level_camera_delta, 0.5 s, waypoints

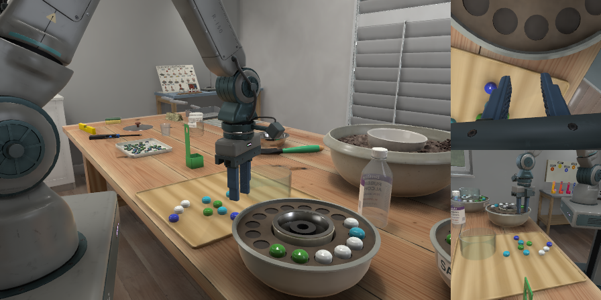R 24 279 667, 0 100 0, -54 0 -84, 34. Camera 398, -1 27 96, 100 2 0

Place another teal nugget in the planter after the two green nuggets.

R465544612501499500500
